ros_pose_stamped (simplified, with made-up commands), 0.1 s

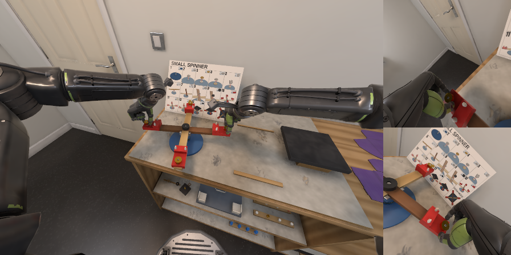R 509 -126 132, -1 0 -100, 100 1 -1, 21, tips 16 22 124, 15 71 126, 7 44 69, -10 41 61, -22 39 55. L 529 229 132, 0 0 -100, -44 -90 0, 9, tips 15 -30 124, 15 -63 125, 6 -44 72, -10 -40 63, -21 -39 57. Base. Head 3 44. Camera 106 4 509, 72 4 -69, 5 -100 0
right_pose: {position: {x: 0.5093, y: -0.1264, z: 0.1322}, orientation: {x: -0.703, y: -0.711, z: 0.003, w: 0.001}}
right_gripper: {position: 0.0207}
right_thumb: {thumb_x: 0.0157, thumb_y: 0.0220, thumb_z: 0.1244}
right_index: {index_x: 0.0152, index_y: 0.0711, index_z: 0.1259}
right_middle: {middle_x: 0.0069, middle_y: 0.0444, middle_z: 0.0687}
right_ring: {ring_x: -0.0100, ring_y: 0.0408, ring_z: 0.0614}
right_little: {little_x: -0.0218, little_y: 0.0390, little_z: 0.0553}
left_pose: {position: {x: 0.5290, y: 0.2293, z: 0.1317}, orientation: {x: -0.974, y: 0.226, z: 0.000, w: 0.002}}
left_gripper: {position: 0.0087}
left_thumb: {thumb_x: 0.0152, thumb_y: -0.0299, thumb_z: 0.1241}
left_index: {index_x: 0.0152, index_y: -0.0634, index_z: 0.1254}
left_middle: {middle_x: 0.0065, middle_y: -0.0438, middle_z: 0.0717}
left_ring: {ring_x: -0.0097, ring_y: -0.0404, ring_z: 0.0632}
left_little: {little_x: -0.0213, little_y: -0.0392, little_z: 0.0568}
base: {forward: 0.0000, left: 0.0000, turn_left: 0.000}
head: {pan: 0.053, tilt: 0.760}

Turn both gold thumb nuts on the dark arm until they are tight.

right_pose: {position: {x: 0.5095, y: -0.1262, z: 0.1324}, orientation: {x: -0.551, y: -0.835, z: 0.000, w: 0.001}}
right_gripper: {position: 0.0193}
right_thumb: {thumb_x: 0.0148, thumb_y: 0.0231, thumb_z: 0.1245}
right_index: {index_x: 0.0153, index_y: 0.0704, index_z: 0.1259}
right_middle: {middle_x: 0.0059, middle_y: 0.0438, middle_z: 0.0724}
right_ring: {ring_x: -0.0101, ring_y: 0.0411, ring_z: 0.0630}
right_little: {little_x: -0.0217, little_y: 0.0392, little_z: 0.0565}
left_pose: {position: {x: 0.5291, y: 0.2288, z: 0.1315}, orientation: {x: -0.931, y: 0.364, z: 0.000, w: 0.001}}
left_gripper: {position: 0.0000}
left_thumb: {thumb_x: 0.0160, thumb_y: -0.0447, thumb_z: 0.1198}
left_index: {index_x: 0.0179, index_y: -0.0476, index_z: 0.1203}
left_middle: {middle_x: 0.0065, middle_y: -0.0438, middle_z: 0.0686}
left_ring: {ring_x: -0.0097, ring_y: -0.0404, ring_z: 0.0612}
left_little: {little_x: -0.0202, little_y: -0.0397, little_z: 0.0554}
